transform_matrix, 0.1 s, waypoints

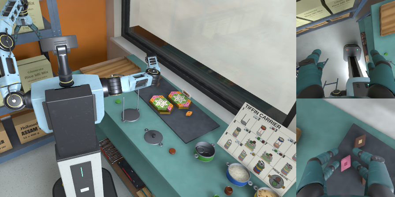R 495 -658 44, 25 -23 -94, -69 -72 0, 32, tips 19 -24 131, 19 24 131, -19 24 131, -19 -24 131. L 512 164 439, 0 0 -100, 0 -100 0, 112, tips 19 66 131, 19 -66 131, -19 -66 131, -19 66 131. Base. Camera -946 9 1083, 71 -32 -62, -35 -93 8
right matrix: 0.680 -0.691 0.246 0.495 -0.650 -0.723 -0.234 -0.658 0.340 -0.001 -0.941 0.044; gripper: 0.032; thumb: 0.019 -0.024 0.131; index: 0.019 0.024 0.131; middle: -0.019 0.024 0.131; ring: -0.019 -0.024 0.131
left matrix: 1.000 0.000 -0.002 0.512 0.000 -1.000 0.001 0.164 -0.002 -0.001 -1.000 0.439; gripper: 0.112; thumb: 0.019 0.066 0.131; index: 0.019 -0.066 0.131; middle: -0.019 -0.066 0.131; ring: -0.019 0.066 0.131
base: 0.000 0.000 0.000

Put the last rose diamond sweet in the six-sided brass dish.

right matrix: 0.680 -0.690 0.247 0.495 -0.649 -0.723 -0.235 -0.658 0.341 -0.001 -0.940 0.040; gripper: 0.024; thumb: 0.019 -0.020 0.131; index: 0.019 0.018 0.130; middle: -0.019 0.020 0.130; ring: -0.019 -0.019 0.130
left matrix: 1.000 -0.001 -0.002 0.511 -0.001 -1.000 0.000 0.164 -0.002 0.000 -1.000 0.439
